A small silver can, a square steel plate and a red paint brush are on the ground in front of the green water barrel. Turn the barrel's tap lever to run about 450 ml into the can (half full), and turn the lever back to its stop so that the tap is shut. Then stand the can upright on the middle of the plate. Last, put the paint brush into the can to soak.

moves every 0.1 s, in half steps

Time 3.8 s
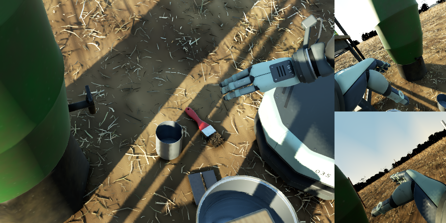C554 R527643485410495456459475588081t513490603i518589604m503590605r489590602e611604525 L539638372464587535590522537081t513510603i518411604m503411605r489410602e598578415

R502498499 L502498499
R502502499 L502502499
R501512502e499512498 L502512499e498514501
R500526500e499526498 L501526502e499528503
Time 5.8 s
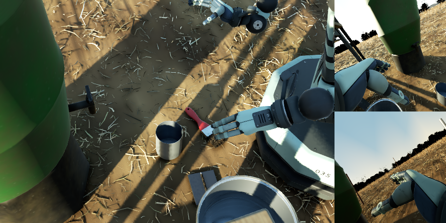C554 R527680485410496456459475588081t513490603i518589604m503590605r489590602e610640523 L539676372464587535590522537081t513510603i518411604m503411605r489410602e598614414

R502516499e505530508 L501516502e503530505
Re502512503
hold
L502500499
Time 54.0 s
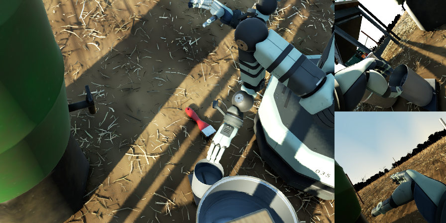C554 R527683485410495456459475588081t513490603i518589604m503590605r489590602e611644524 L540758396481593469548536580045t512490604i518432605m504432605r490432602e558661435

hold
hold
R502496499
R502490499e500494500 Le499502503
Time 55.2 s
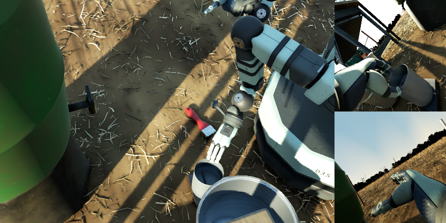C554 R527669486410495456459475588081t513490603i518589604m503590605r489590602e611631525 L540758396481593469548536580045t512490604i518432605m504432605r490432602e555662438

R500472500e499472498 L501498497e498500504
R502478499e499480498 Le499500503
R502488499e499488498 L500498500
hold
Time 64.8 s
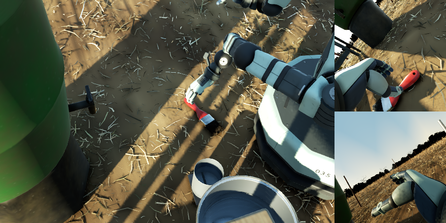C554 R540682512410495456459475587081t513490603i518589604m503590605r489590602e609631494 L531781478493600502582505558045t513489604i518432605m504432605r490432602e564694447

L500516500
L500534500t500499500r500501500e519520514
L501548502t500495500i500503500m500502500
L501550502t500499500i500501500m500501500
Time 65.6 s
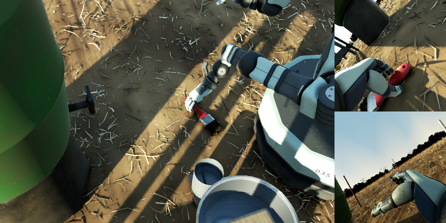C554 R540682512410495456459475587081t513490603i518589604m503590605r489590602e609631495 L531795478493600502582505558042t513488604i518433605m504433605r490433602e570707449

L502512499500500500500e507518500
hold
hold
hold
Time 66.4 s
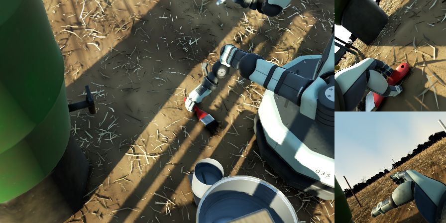C554 R540682512410495456459475587081t513490603i518589604m503590605r489590602e609632494 L531796478494600502582504558037t512487605i518438605m504438605r490437602e570707449

Lt501495500i500505500m500505500r500505500
Lt501495500i500505500m500505500
Lt501495500i500505500m500505500r500504500
Lt501494500i500505500m500506500r500504500
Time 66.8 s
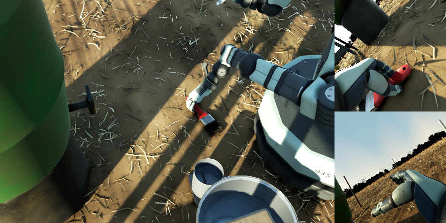C554 R540682512410495456459475587081t513490603i518589604m503590605r489590602e609632494 L531796478494600502582504558030t512486605i518443605m504443606r490442602e570707449

Lt501493500i500505500m500506500r500504500
Li500505500m500506500r500504500
L500506496t501492500i500505500m500506500r500504500
Lt501496499i500506500m500500499r500504500
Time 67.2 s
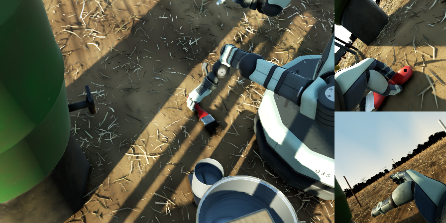C554 R540682512410495456459475587081t513490603i518589604m503590605r489590602e609632494 L531796478494600502582504558025t511486605i518448606m504449606r490446602e570707449

Lt502488498i500504499m500502499r500506500
Lt503474493i499509496m500506497r500507500
Lt505463487i499515493m500510496
L500504496t505460485i499516493r500505498
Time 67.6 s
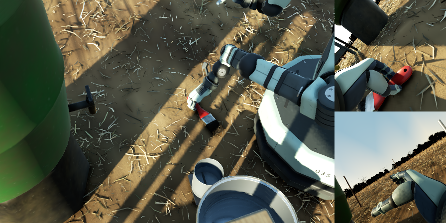C554 R540682512410495456459475587081t513490603i518589604m503590605r489590602e609632494 L531796479494600502582504557022t512485605i518450605m503450605r490451603e570707449

L498492494i499516493r500506498
L498476494i499517493m501509496
L499454498i500519491
L501442502t501467488i501519493
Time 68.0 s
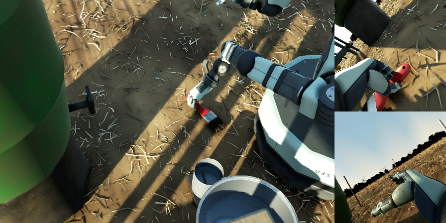C554 R540682512410495456459475587081t513490603i518589604m503590605r489590602e609632494 L531790478493600502582504558021t515483605i522449605m504450605r489451603e567703448

R502500499 L500444500t499471491i498516494m500508497r501505498e485452502
L500458500t500467488i493515493m500510495e493458504
L500476500t501465487i495518492m500511495r501506498e499478506
L502490499t501464485i498520491m501512494e499494503
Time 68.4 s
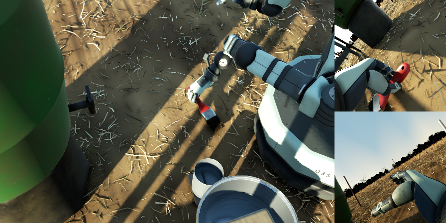C554 R540682512410495456459475587081t513490603i518589604m503590605r489590602e609632495 L531783478493600502582505558021t514482605i519448605m503449606r489452602e565695448

Le501498502
hold
Lr501506497
hold
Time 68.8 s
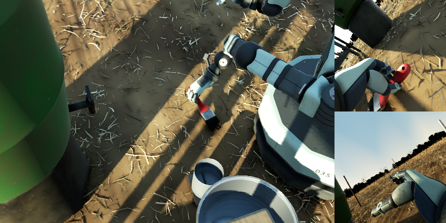C554 R540682512410495456459475587081t513490603i518589604m503590605r489590602e609631495 L531783478493600502582505558021t514483605i522449605m504449606r489452603e565695448

L501492494502508499500
L501482490504520500500e472454478
L501472483507530500500
L503466479508536497500e459430457
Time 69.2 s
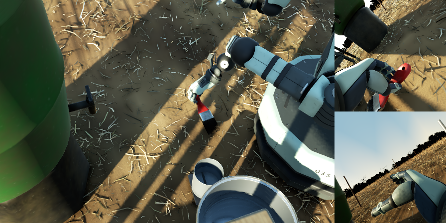C554 R540682512410495456459475587081t513490603i518589604m503590605r489590602e609631495 L531780476494600505588503547021t514483605i522449605m504449606r489452602e560687444

L505464478510538496500e464426454
L504462476510538496500e469430451
L504464473510538496500
L504466473508538495500
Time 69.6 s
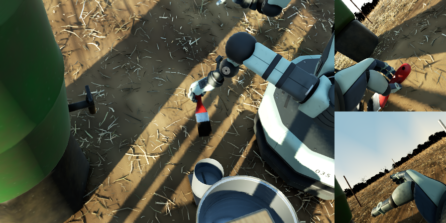C554 R540682512410495456459475587081t513490603i518589604m503590605r489590602e609632494 L532771471499599514598498518021t514483605i522449605m504449606r489452602e553672433

L504464476508538495500
L504464476510540496500t500464486i495520491
L504464473510540496500
L504466473508538495500
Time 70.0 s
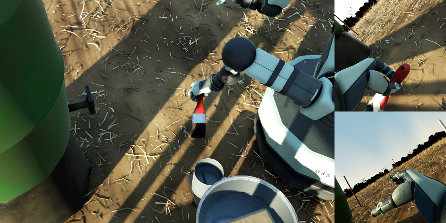C554 R540682512410495456459475587081t513490603i518589604m503590605r489590602e609632494 L533764466507598520599495489021t513482605i517448605m504449606r489453602e547662417

L504466473508538495500
L506466472508538495500
L506464472510540494500
L505464471509540492500
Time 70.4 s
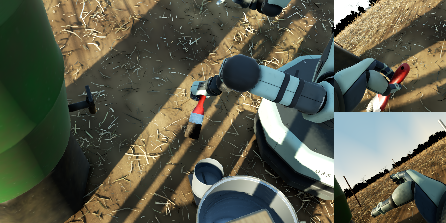C554 R540682512410495456459475587081t513490603i518589604m503590605r489590602e609632494 L534757460517596523592493462021t513482605i517448605m504449606r489453602e544657395

L505464471509540492500t499464486i500520492r501505498
L505464471510540494500
L507464470510540494500
L506464468507538493500
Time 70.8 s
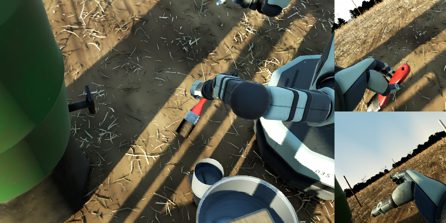C554 R540682512410495456459475587081t513490603i518589604m503590605r489590602e609632494 L536750454527593524580492440021t512483605i519449606m504449606r490452602e547657374

L505466466507538493500
L505466466509538492500
L506466465508538490500
L505464463505538490500
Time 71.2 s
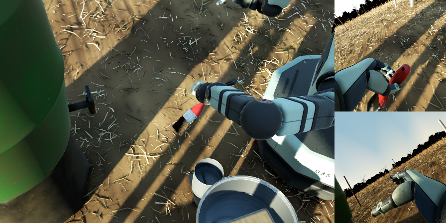C554 R540682512410495456459475587081t513490603i518589604m503590605r489590602e609632494 L537742446540590519557492418021t512483605i520449606m504449606r490452602e551657362

L507464462505538490500
L508464460507538489500
L508464457506538487500
L509464454505538485500
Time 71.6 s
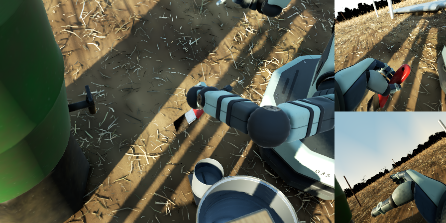C554 R540682512410495456459475587081t513490603i518589604m503590605r489590602e609632494 L539735437552585511532492406021t512483605i520449606m504449606r490452602e554657356

L510464453505538485500
L511466450504536483500
L512468445502536485500
L512468440501536483500
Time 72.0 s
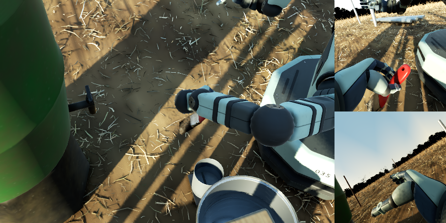C554 R540682512410495456459475587081t513490603i518589604m503590605r489590602e609632494 L541728425562579498505493400021t512483605i520449606m504449606r490452602e556655356

L513470435503536482500t501464486i497520491r501507497
L516474428502536480500
L518478420500534478500
L520480412500534478500
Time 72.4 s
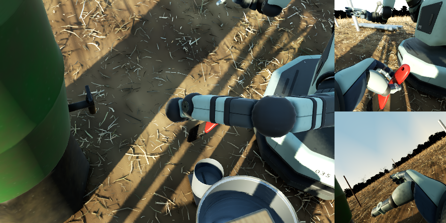C554 R540682512410495456459475587081t513490603i518589604m503590605r489590602e609632494 L544723409570569482479495402021t512483605i517449605m504449606r490452602e556651359

L522484403498532478500i500519492m500512494r501506497
L523490398497528476500
L521496399495522477500e487480558
L521500406494518480500i497520491r500505498
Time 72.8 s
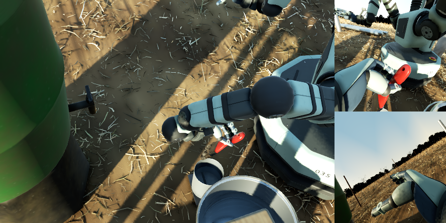C554 R540682512410495456459475587081t513490603i518589604m503590605r489590602e609632495 L549721387576556467461499408021t512483605i520449606m504449606r491452602e555645368

L516502428495512484500
L511504450496508490500
L506502475497504495500t504463486i493519490
hold
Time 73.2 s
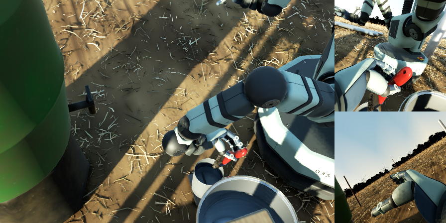C554 R540682512410495456459475587081t513490603i518589604m503590605r489590602e609632495 L551721378578550462457499410021t509484605i521452605m505450605r490450602e553645375

L503498501
Lt507462485i498516492
L501498502499500503500
L499504503496494505500
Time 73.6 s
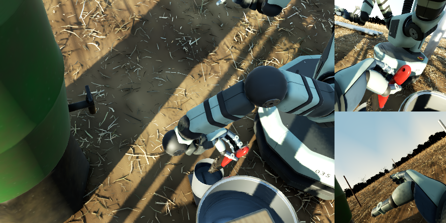C554 R540682512410495456459475587081t513490603i518589604m503590605r489590602e609632495 L551721378577551462457498410021t512484605i520450605m504450605r490452602e553645375

L498508504493486507500i497518491
L495516508489480512500
L495524510488476515500
L495542508491482513500t503463486i502517493
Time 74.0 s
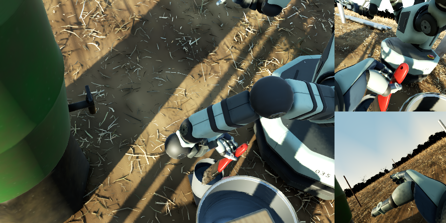C554 R540682512410495456459475587081t513490603i518589604m503590605r489590602e609632495 L550726380578555470471489405021t514483605i514449605m504450605r490455601e555646368

L496562505495490508500
L497572502
L496576500500498504500t499464486i501520492r500501500
L496572500502500503500
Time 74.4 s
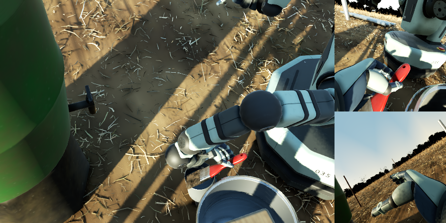C554 R540682512410495456459475587081t513490603i518589604m503590605r489590602e609632495 L549741381577557471474487404020t518482605i514447605m504451604r490455601e551654365

L497562502502500503500t495465486
L498548501
L500534500502500503500t494465486r500502499
L500528500
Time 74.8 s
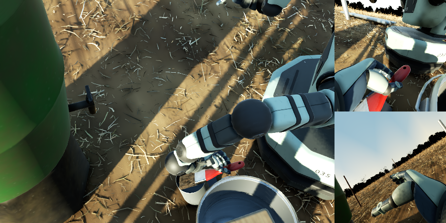C554 R540682512410495456459475587081t513490603i518589604m503590605r489590602e609632495 L548750381576559472474487404020t517482605i513447605m504451604r490455600e547662365

L501528502502500503500t493465485i503521491m500509496
L501528502
L500524500499500503500t492465485r500500501
L500514500t494464486
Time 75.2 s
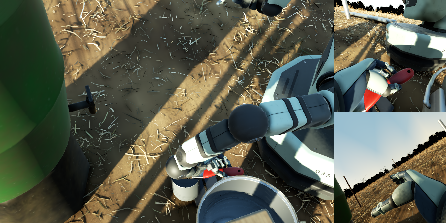C554 R540682512410495456459475587081t513490603i518589604m503590605r489590602e609632495 L548757381575561473476487404019t510482604i523450605m503453604r490456600e546666365

hold
Lt504465486i493519491r500501500
Lt509468488r500503499
Lt511468488i493519491
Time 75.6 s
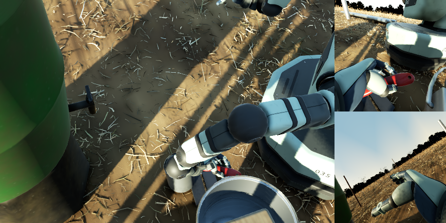C554 R540682512410495456459475587081t513490603i518589604m503590605r489590602e609632495 L548757381574561473475487404016t503480603i521450605m503453604r490455601e546666365

hold
Lt512467487
hold
Lt513467487i495521489r500502499
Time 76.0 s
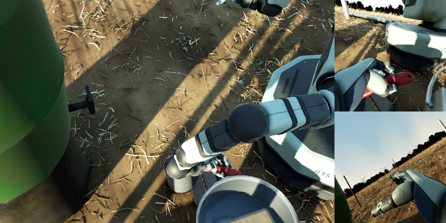C554 R540682512410495456459475587081t513490603i518589604m503590605r489590602e609632495 L548757381575561472475487404016t505480604i522450605m503453604r490456601e546666365

hold
Lt513466487
hold
hold
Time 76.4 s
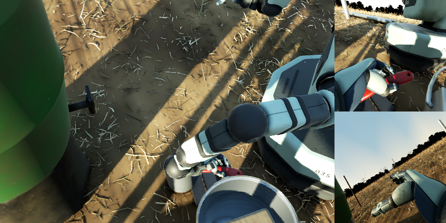C554 R540682512410495456459475587081t513490603i518589604m503590605r489590602e609632495 L548757381575561472475487404017t508479604i519447605m503452604r490458600e546666365

Lt512467487i498524489
hold
hold
hold
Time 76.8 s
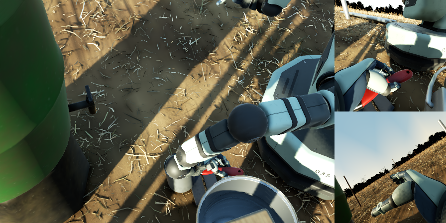C554 R540682512410495456459475587081t513490603i518589604m503590605r489590602e609632495 L548757381575561472475487404018t513480604i517446606m503453604r490458600e546666365

L500498500501500502500t506467487m501506497
hold
hold
hold
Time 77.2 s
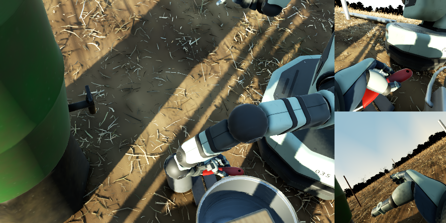C554 R540682512410495456459475587081t513490603i518589604m503590605r489590602e609632495 L548757381574561473475488404018t514479604i517445606m503453605r490458600e546666365

Lt503468487
hold
hold
hold
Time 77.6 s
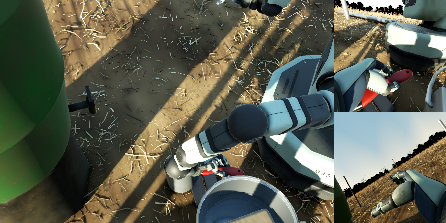C554 R540682512410495456459475587081t513490603i518589604m503590605r489590602e609632495 L548757381574561473475488404018t513479604i517445606m503453605r490458600e546666365

hold
hold
hold
hold
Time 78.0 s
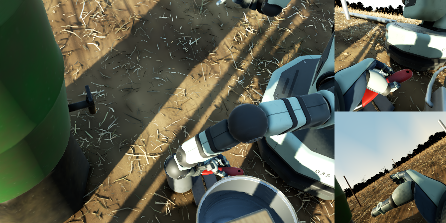C554 R540682512410495456459475587081t513490603i518589604m503590605r489590602e609632495 L548757381574561473475488404018t513479604i517445606m503452605r490458600e546666365

hold
hold
hold
Lt503469487
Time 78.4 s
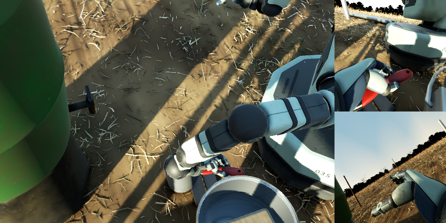C554 R540682512410495456459475587081t513490603i518589604m503590605r489590602e609632495 L548757381574561473475488404018t513479604i517445606m503452605r490458600e546666365

hold
hold
hold
hold
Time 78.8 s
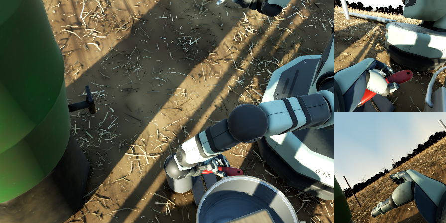C554 R540682512410495456459475587081t513490603i518589604m503590605r489590602e609632495 L548757381574561473475488404018t510479604i517445606m503452605r490458600e546666365

hold
hold
hold
hold
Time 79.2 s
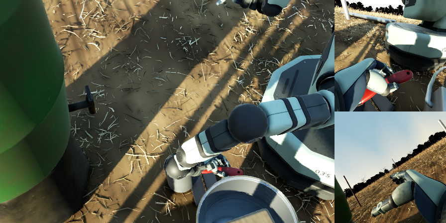C554 R540682512410495456459475587081t513490603i518589604m503590605r489590602e609632495 L548757381574561473475488404018t510479604i517445606m503452605r490458600e546666365

L501482502
L500462504
L498446511
L495440518
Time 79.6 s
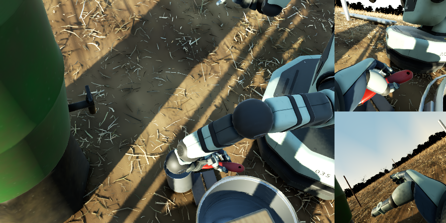C554 R540682512410495456459475587081t513490603i518589604m503590605r489590602e609632495 L548751382574561473475488404018t510479604i517445606m503452605r490458600e548661365

L495446518t507470488m501508496
L495456515
L498476508
hold
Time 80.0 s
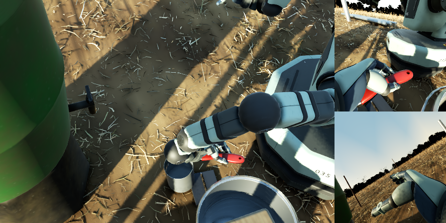C554 R540682512410495456459475587081t513490603i518589604m503590605r489590602e609632495 L547742385574561473475487404018t511479604i517445606m503452605r490458600e550656365

L500498500
L500498500
L499498503500502500500
L498502515501506502500
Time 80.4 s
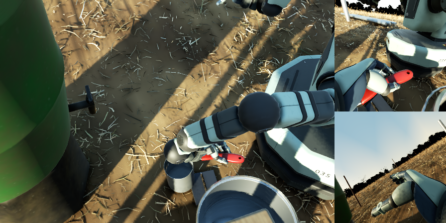C554 R540682512410495456459475587081t513490603i518589604m503590605r489590602e609632495 L547742385574561472474488404018t511479604i517445606m503452605r490458600e550656365

L492504531499512503500
L484510553499520506500
L480514572499528510500
L478524585499532513500
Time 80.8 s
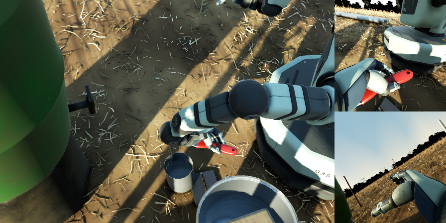C554 R540682512410495456459475587081t513490603i518589604m503590605r489590602e609632495 L543745397566564460459486410018t511479604i517445606m503452605r490458600e546657375

L476532589498534511500
L476542589499536510500
L478552588499536510500
L480564581500534512500
